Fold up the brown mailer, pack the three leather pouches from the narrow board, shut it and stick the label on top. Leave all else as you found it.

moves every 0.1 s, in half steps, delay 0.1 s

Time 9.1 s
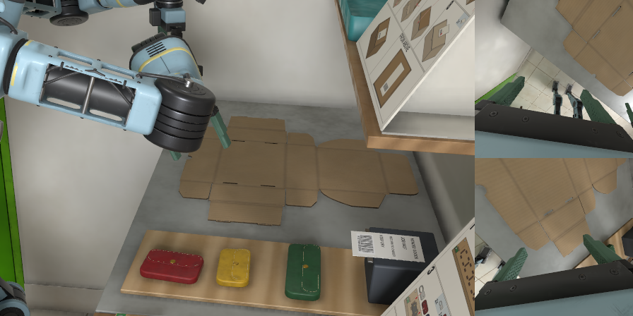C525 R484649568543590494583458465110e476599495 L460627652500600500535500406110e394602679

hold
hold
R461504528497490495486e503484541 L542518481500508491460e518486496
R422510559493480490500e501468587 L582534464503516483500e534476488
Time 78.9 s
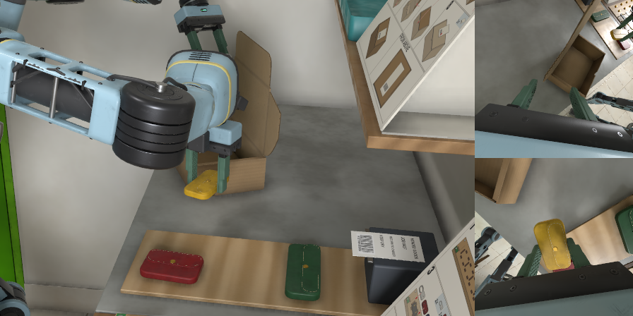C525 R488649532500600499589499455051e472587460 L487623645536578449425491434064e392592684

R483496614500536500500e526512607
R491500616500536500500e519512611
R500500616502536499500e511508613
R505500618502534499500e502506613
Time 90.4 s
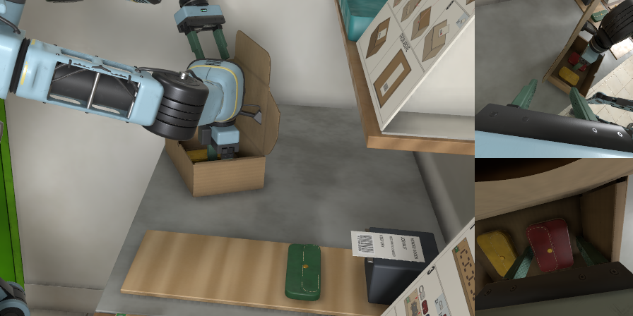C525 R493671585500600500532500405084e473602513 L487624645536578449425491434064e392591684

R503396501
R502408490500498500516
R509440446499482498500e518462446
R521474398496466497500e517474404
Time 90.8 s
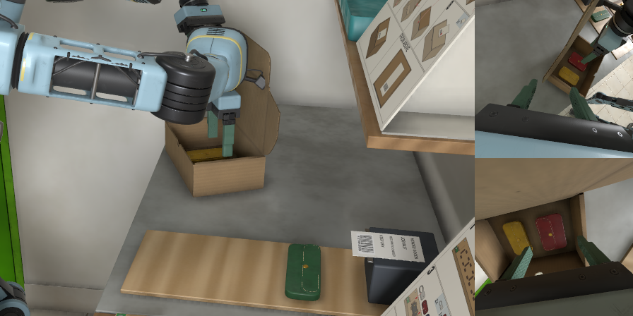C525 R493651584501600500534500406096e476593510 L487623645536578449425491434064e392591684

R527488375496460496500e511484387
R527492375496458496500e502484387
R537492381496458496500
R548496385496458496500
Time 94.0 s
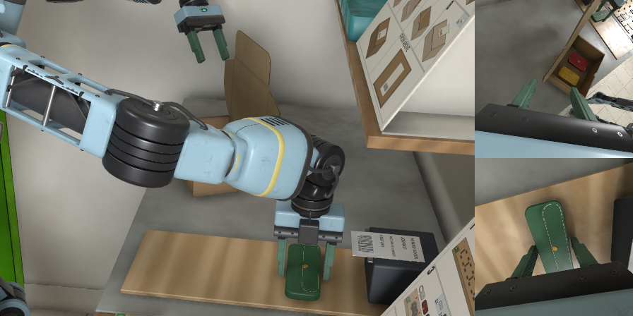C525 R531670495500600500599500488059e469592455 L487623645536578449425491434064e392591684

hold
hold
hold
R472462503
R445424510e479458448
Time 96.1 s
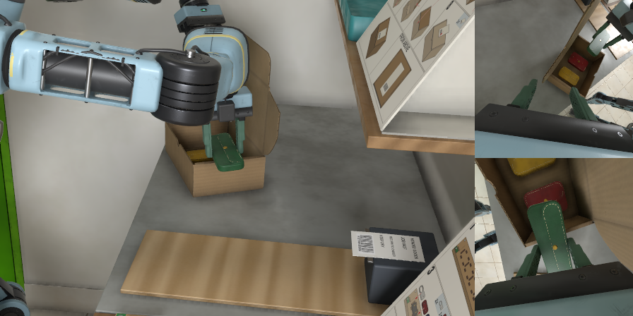C525 R495648570508600501597492523053e479586493 L487624645535578449425491434064e392591684

R468502607503488496500e487500600
R471500599501492497500e483496596
R482498563
hold
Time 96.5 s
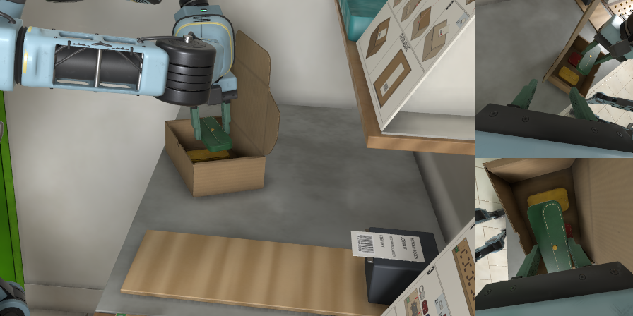C525 R488649593510599503595490531053e476587515 L487624645535578449425491434064e392591684

hold
hold
hold
hold
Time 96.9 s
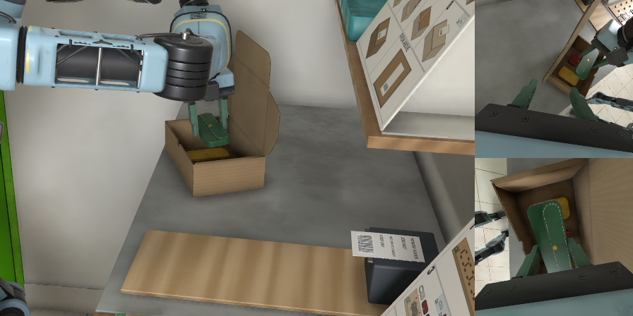C525 R487649595510599503594490531053e476587517 L487623645536578449425491434064e392591684

R502528499500498500500
R504554496500496500500
R505564497
R505556502500498500500
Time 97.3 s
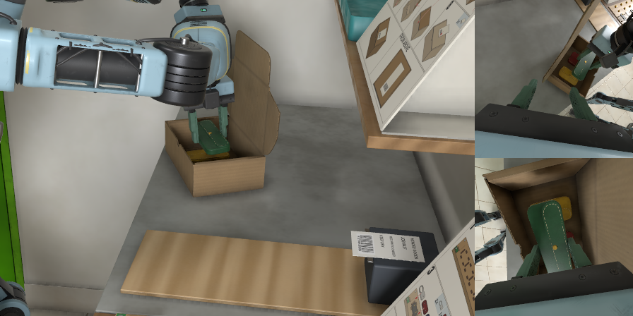C525 R487653595510599503594490532053e475590518 L487623645536578449425491434064e392591684

R504544503
R503532501
R503524501
R500522500502500499516
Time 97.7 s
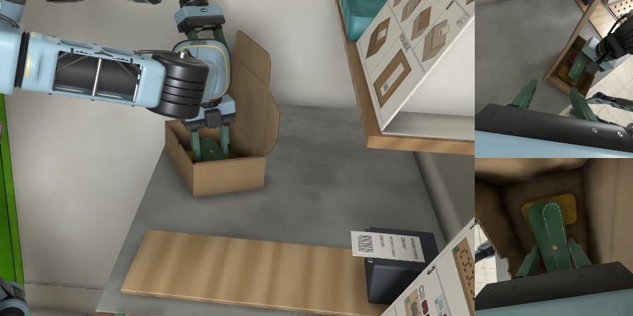C525 R489665595510599503594490533053e474596519 L487623645536578449425491434064e392591684

R501514502
R502508499500500500500
R500506500
hold
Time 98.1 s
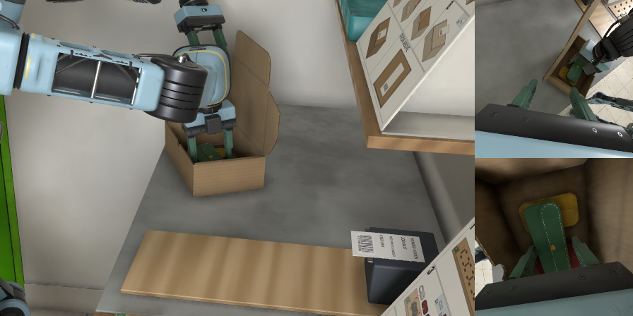C525 R489667595510599503594490533068e473597519 L487623645536578449425491434064e392591684

hold
R496462497e510474493
R492420497502500499481e515452486
R493408499
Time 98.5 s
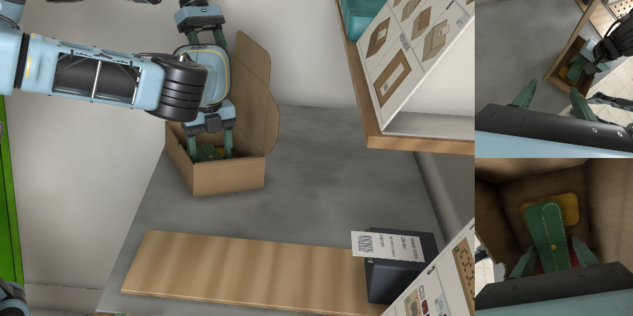C525 R488665595509600503594490534069e474595519 L487624645535578449425491434064e392591684

R494424492500502500495
R507442465510506506500
R518452437521512510500
R524458421525514514500
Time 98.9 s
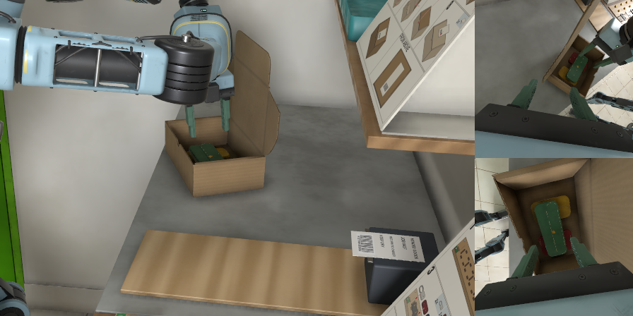C525 R487649594509599505594490532064e477587512 L487624645536578449425491434064e392591684

R524458421525514514500e507496378
R524456423527514514500e499494380
R525456425527514514500
R534458429525514514500
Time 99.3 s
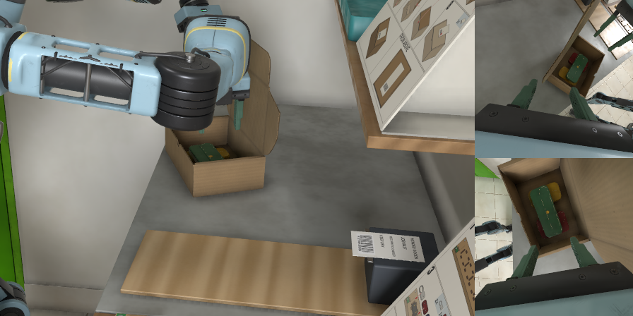C525 R493638575501597525598494519064e479586485 L487623645536578449425491434064e392591684

R549460438525516514500
R565464455525516514500
R580468472525514514500
R588472483524514513500
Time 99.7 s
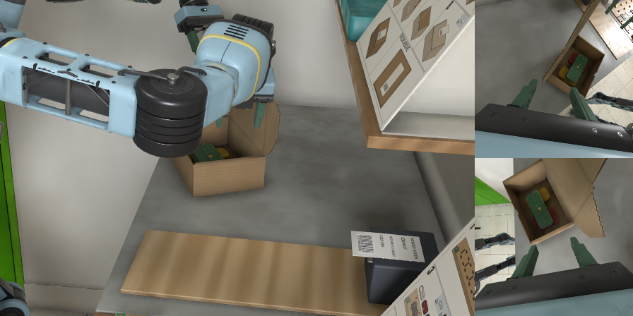C525 R501630562496591542600501509064e475587467 L487623645536578449425491434064e392591684

R584474490523514511500
R553484494514508506500e501500506
R517496498505504502500e501494502
hold
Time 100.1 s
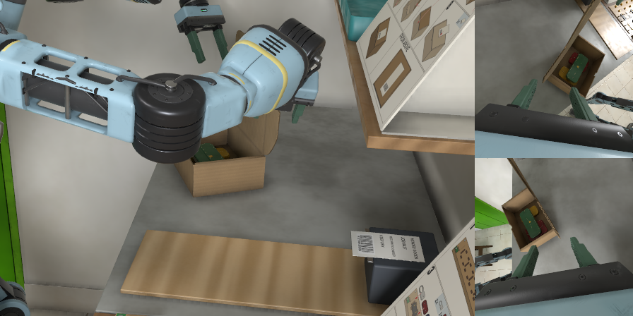C525 R520624558492581558600510500064e475588468 L487623645536578449425491434064e392591684

hold
R500500500
hold
R495508509501500497500 L506500495502502499500
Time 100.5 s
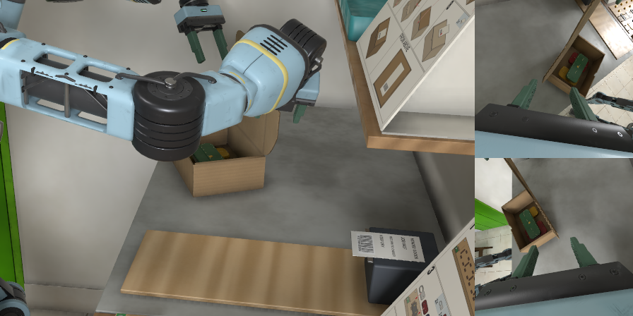C525 R520623559493581559600510499064e475588468 L487624645536578449425491434064e392591684

R485524523502500495500 L518502482502504495500
R483538533503500492500 L523512475503504492500
R493544535504502489500 L522526476503504492500
R498536528503502492500 L515524481503504492500
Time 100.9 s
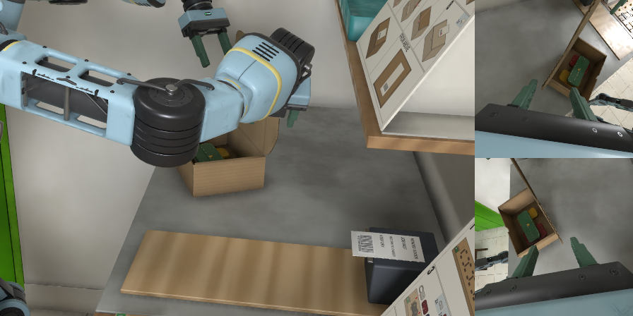C525 R517629564497580560600505499064e475590468 L491625641537578449423495436064e394592682

R500518513 L507512492
L501502497
hold
R500500500500500500460 L500500500500500500460
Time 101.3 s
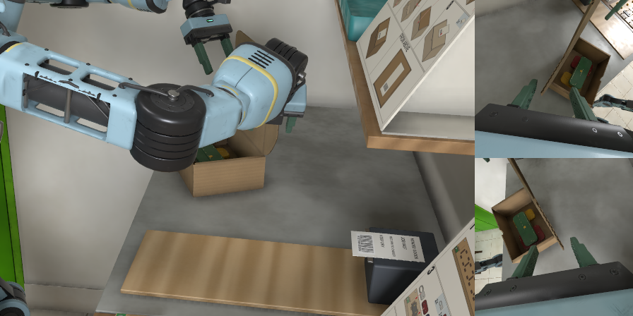C525 R517633566499580560600502498064e474593470 L493628640539577449422498437064e396594681

R500500500500500500460 L500500500500500500460
R500500500500500500460 L500500500500500500460
R500498500500500500460 L500500500500500500460
R500498500500500500469 L500500500500500500464
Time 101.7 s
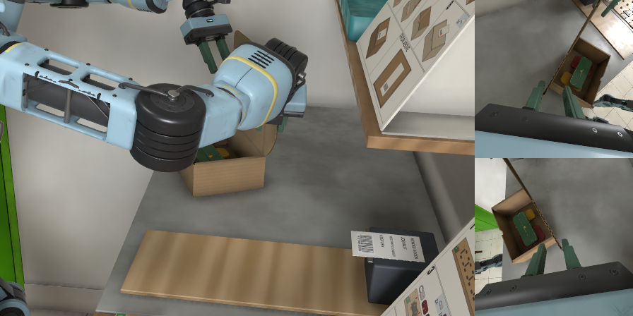C525 R517633566499580560600502498024e474593470 L493628640539577450422498437029e396594681

hold
hold
R501502497
R496502497501510497500 L496500500500492500500
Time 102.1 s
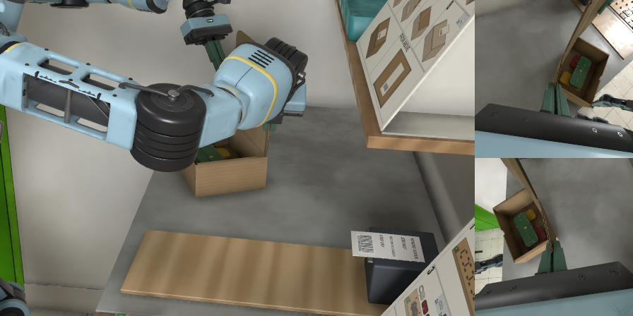C525 R517633567499579561600502498002e474593470 L493628639539577449422498437002e396594681

R487502497501524497500 L491500495501476497500
R481502498500534496500 L485500492503464496500
R479502499502538495500 L484500490502462495500
R482502500502538495500 L486500489500464496500
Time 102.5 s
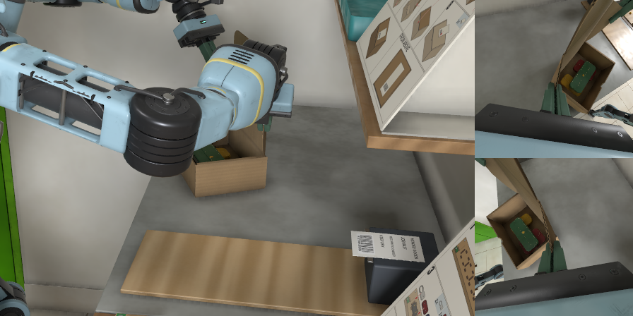C525 R515633567510579561599500483002e473593465 L491628638547577457432500426002e391594684

R483502502503538496500e497496490 L488500488500464496500
R484504504503536496500 L489502487500464496500
R482504504503536496500 L489502487500462496500e495500503
R483504506503538496500 L491502487498462496500
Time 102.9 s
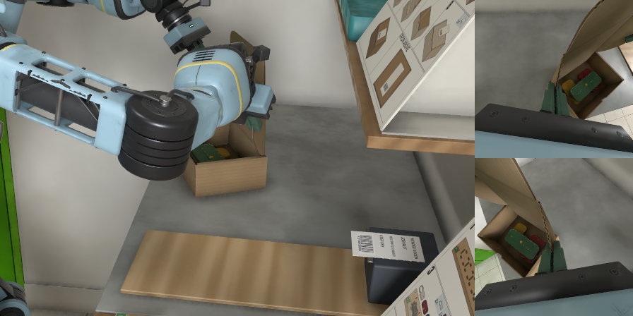C525 R510633567532576556589497454002e472593462 L488628635562574474458504409002e386594686

R484504508503538496500 L491502487497464495500
R484504508503536496500 L493502486497464495500
R485506510504536496500 L495502485497462495500
R485508510505536493500 L492504484498466492500
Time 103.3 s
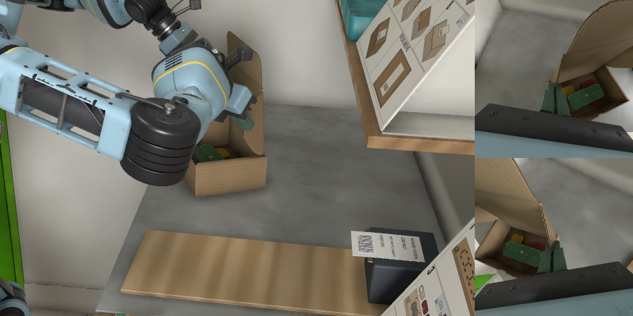C525 R507634569547574548575496433002e472597466 L486629632569572490482504402002e387596685

R484510508506532490500 L490506485498470487500
R483512506508528489500 L488508486499472485500
R483512506509528487500e498530532 L488508484499472485500e515528481
R483514506509528487500e497530535 L490508485498472483500
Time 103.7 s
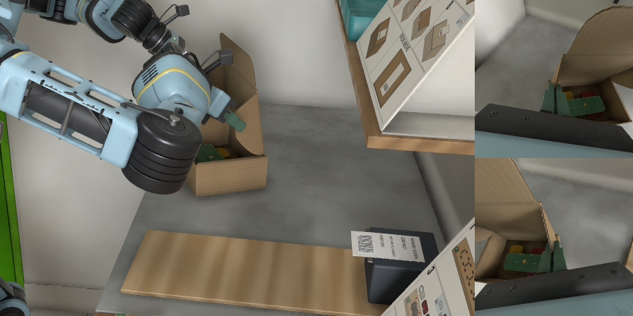C525 R503635571563567539556496417002e472604473 L484630629576565508507505400002e390603681

R484514508512528488500e494534537 L491508487496472484500
R487514509513528489500 L493508486496472484500
R487514509512528488500 L493510486496472482500
R487516504511522486500 L491510487497478481500
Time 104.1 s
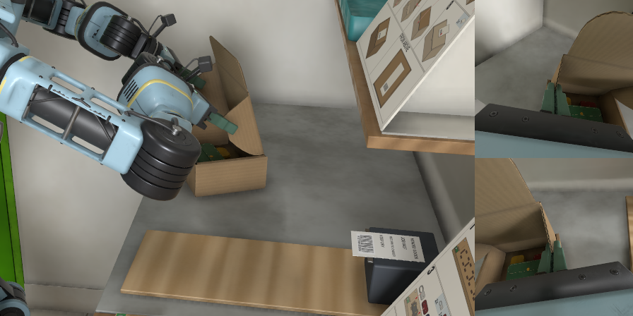C525 R499637573578556528534500406002e471611481 L482632625580554527531501405002e394610675

R487516502510514484500 L488512490500488482500
R488516499508508485500 L488510493502494481500
R488518499507506483500 L488512493502494481500
R490524498509504478500 L486516494505494478500e488522493
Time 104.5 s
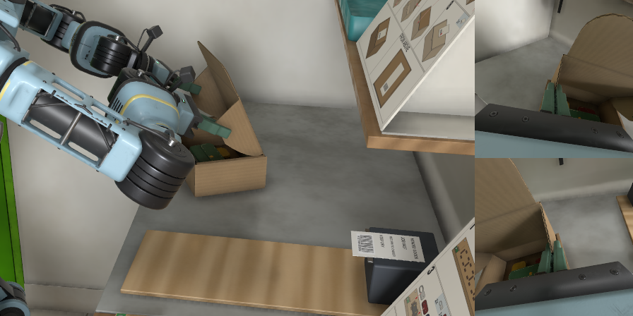C525 R497640573587544524525504403002e468617485 L479635623584541535540496408002e394618671

R489530496510502471500e484524499 L484524495508498471500e479526495
R488530493507498470500 L484526495507500470500e475528495
R492526493501494475500 L487520495506500477500
R497522490496490479500 L492514497506500481500
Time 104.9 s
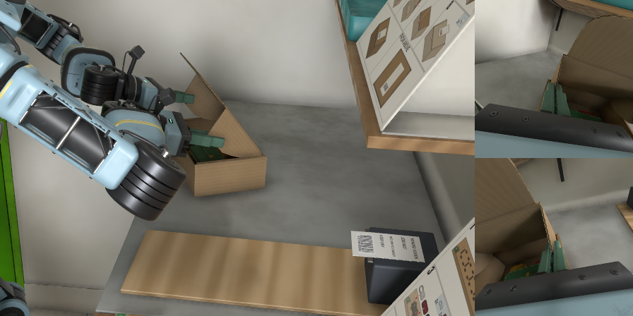C525 R494645572593523527526505404002e465622485 L476640622590521538540494409002e390623669

R499522489495488480500 L494514496505500482500
R498518492495492485500 L494512496503500487500
hold
hold
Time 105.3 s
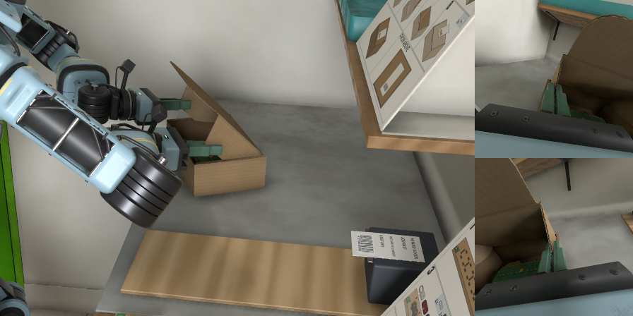C525 R493647571594512533533499406002e464623481 L475643622592509539539493408002e387627667

R502506499498500501500
hold
L500500500498500501514
hold
hold
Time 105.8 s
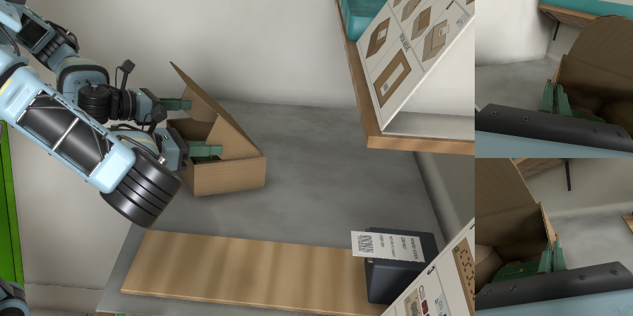C525 R493647571594512533533499406002e464623481 L475643622592509539539493408013e387627667

hold
L483498493
L455496482e487508500
L445488487504510509500e478488522
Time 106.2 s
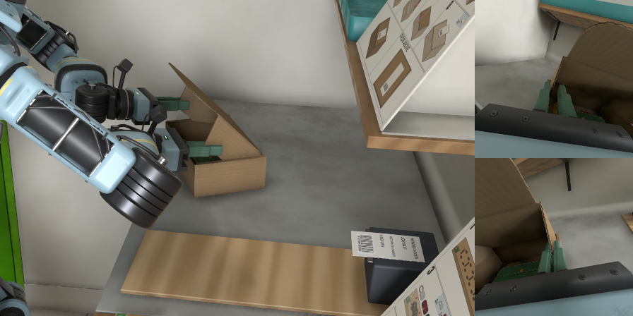C525 R494648571594511533533499406002e464623481 L473643621592510539539493408016e387627667

L459476511512526528500e465444564
L473464531518538540500e457404588
L478460533520544544500
L485458523517542543500
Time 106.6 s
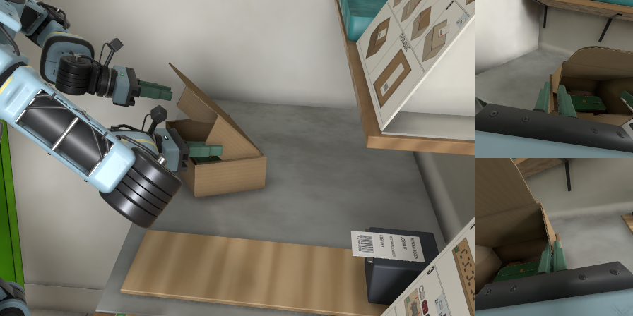C525 R494648571594511533533499406002e464623481 L463637624594528521519508402016e380617679

L494454510515538539500
L500454504516536537540
L505456497516536537540
L508456494514534538540
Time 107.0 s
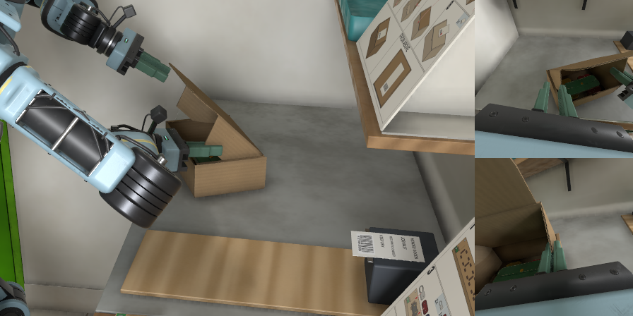C525 R494648571594511533533499406002e464623481 L462627626585553500486521403025e374595690

L510456493514534538540
L512458492515536539537
L513458489516536541500
L520460481517538543500
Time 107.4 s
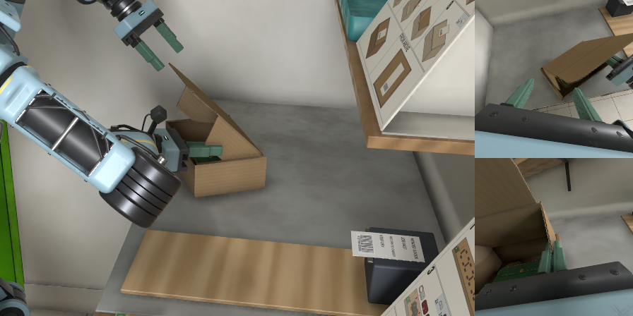C525 R494648571594511533533499406002e464623481 L465616624564575487455523414083e379578691

L529468472518542545500
L536486464518544545500
L538502459518544545500e606470430
L539512458519542547500e606476416
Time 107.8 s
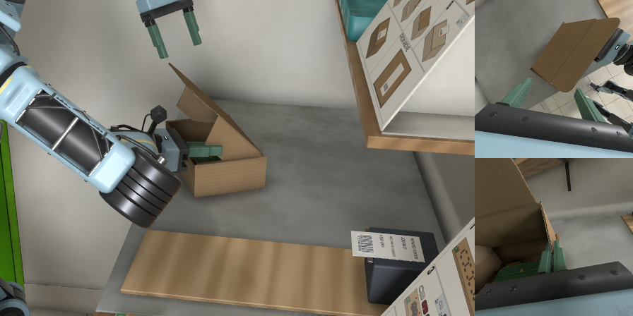C525 R494648571594511533533499406002e464623481 L471611618531594483425513435084e396567683

L539516458520542544500e605484401
L540516460519542542500
L535514467517536539500
L520508481509522522500
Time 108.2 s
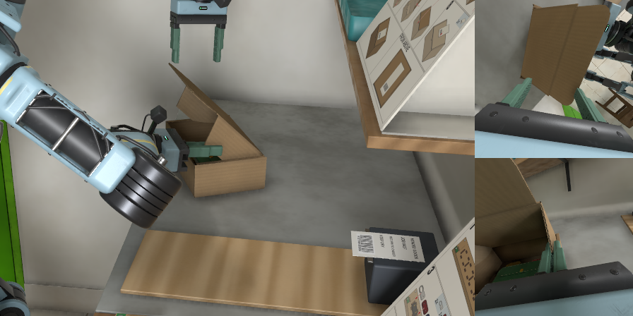C525 R494648571594511533533499406002e464623481 L479613609493599492408491463084e419564662

hold
hold
L501500502
hold
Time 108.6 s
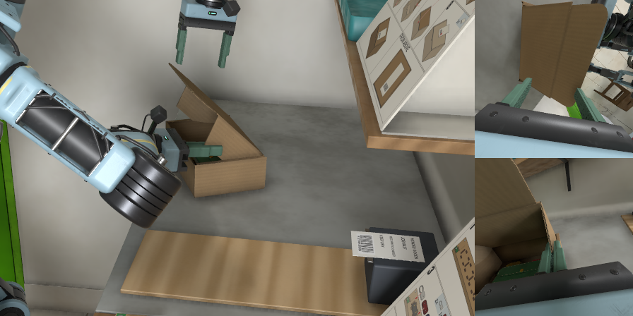C525 R494648571594511533533499406002e464623481 L481614607487599495406486468084e425564653

L501508497500498500500
L493534495501496502500
L488556493500496504500
L483556493497498508500
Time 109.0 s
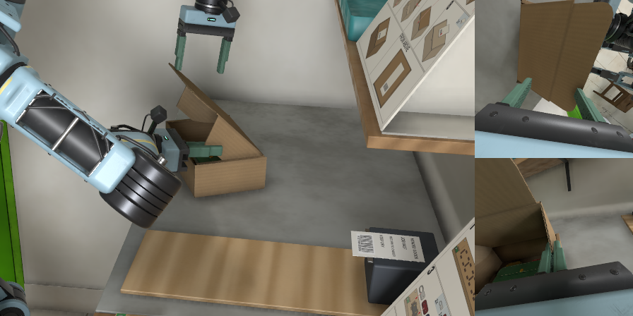C525 R494648571594511533533499406002e464623481 L480617606486599495407485467084e425566653

L483552493495500509500
L489554496497500508500e502526499
L497554499500500500489e499520503
L500546500505500484500
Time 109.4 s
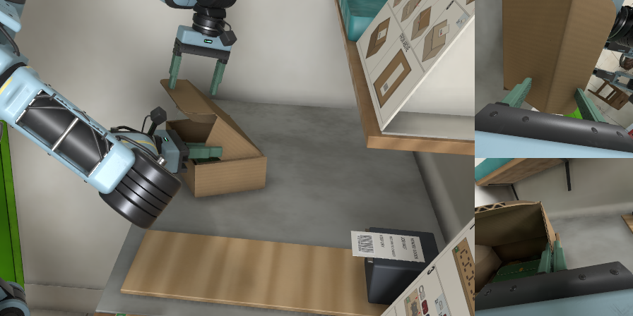C525 R494648571594511533533499406002e464623481 L477629605479597493408478467085e425572653

L500536500509500469481
L503528501512500465500
L503522501511500468489
L507518501512500470500
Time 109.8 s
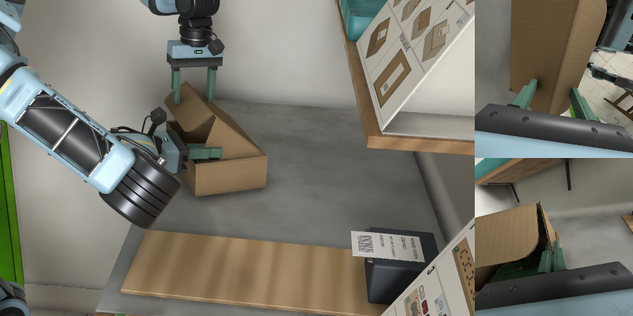C525 R493649571594511533533499406002e464623481 L478634605501600500406501466060e423573658

L508516503512500470490
L511512504510500471490e492492511
L509510505510502471490e493492508
L513508505510502471490e495496507
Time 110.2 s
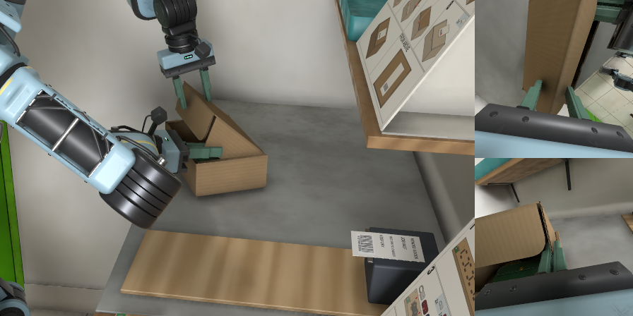C525 R494648571594512533533499406002e464623481 L480636606524597509409526466042e420571661

L511508504510502471490e497500504
L513504505512500470490
L511504504509500473492
hold
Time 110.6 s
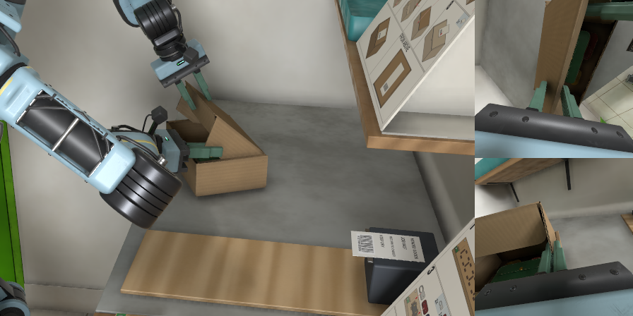C525 R494648571594512533533499406002e464623481 L483636607546587517418549470025e419570662

L503504501501502497500
hold
L500504500500500500500
L500504500
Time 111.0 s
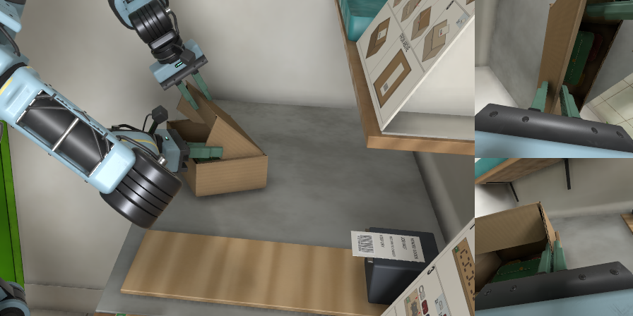C525 R494648571594513533533499406002e464623481 L483636607549585518420552471024e419570662

hold
L500500500500500500500
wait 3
R500500500499500498512 L498504501498500505503
R496500497 L497506499496500511500
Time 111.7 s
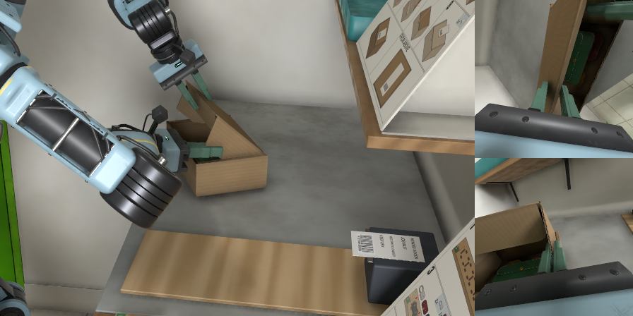C525 R494648571594513533533499406002e464623481 L483636607549585518420553471024e419570662

R479498490500498500500 L497504499497500508500
R462496483
R454496478502498499500
R455492473499498498500e495502480
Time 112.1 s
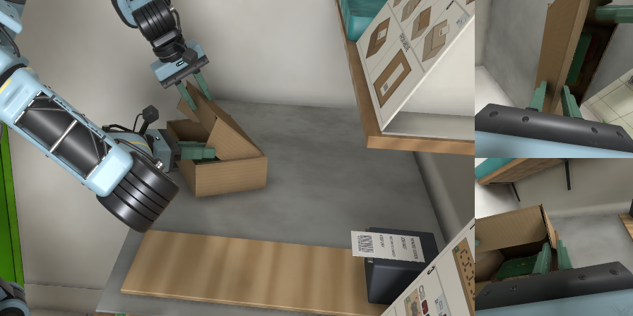C525 R488647568593513534534499406014e463624479 L483636607545588517418548470029e419570662

R471478441491498500500e503480452 L494512496504500494500
R492464408482500500500e503456416 L487522495506500486500
R523470393464502500500e503436403 L484528495506500481500
R550484395446502500512e505420406 L486526494506500481500
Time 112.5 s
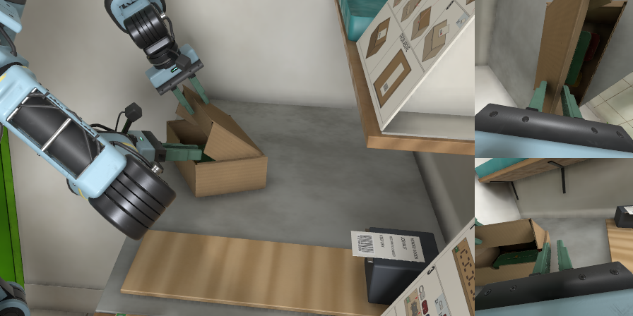C525 R483642553593516533535489407014e462620468 L481639607552583519422555471029e420572662

R573500404437500500500e501418417 L486528494505502484500
R585508411436500501500e495424431 L486528494503502487509
R589510414436502501500e491434446 L484530495500500496500
R591510413437502500500e489442456 L484528495498500505511
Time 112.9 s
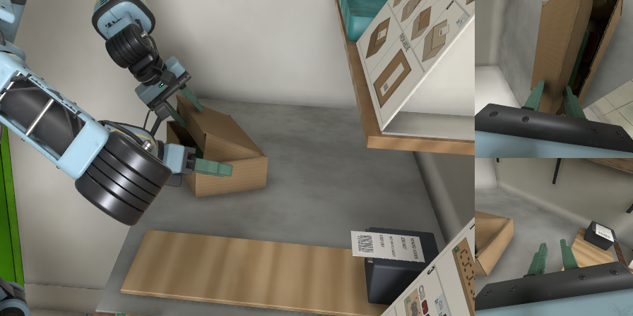C525 R500642532593529522535448422026e462603450 L478644605561576522428565474039e420576662

R591510413437502500500e489450465 L483518493494500519500
R591508413437502500500e492458475 L484504495490500529506
R591506413437502500500e496466482 L487498497490500534500
R589508414436502501500e499472489 L487500497489500532514
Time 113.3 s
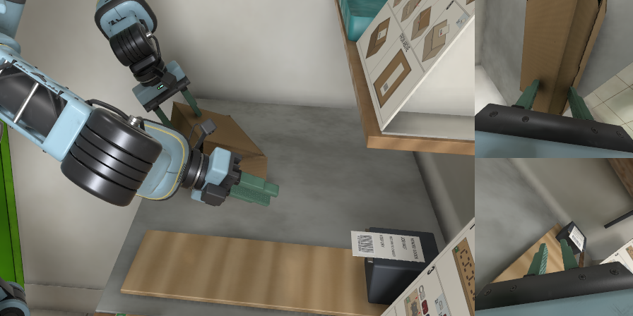C525 R520644513593535505533418454026e460592442 L474647604548586518419551471056e420577662

R590506415436500501500 L484508495488500530500
R583502421442500500500 L481514494490500529500
R548504449465502502500 L480526492492500524500
L484534495495500516500
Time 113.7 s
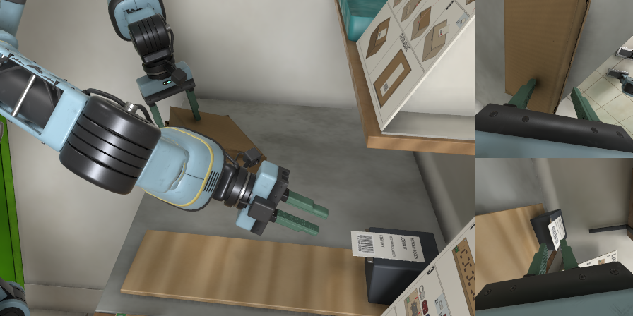C525 R538645495593534489534406494026e460587441 L471649603528596510410530467070e420576662

R500500500497500499500 L487536497495500512500
L492534497495500509503
L496522497498500505500
L497506499
